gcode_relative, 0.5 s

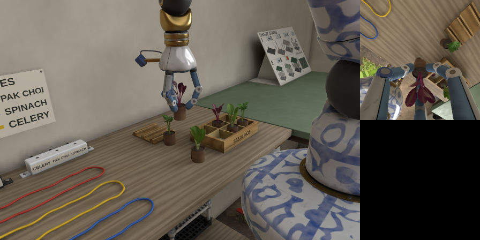R 449 37 965, 2 1 -100, 22 -98 -1, 29, tips 0 -22 146, 19 11 146, -20 11 146. Base. Camera -25 502 1186, 66 -65 -37, -71 -70 -5

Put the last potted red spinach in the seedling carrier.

G91 G1 X-29.0 Y-108.7 Z20.6 A-0.4 B0.2 C0.0 S13.9
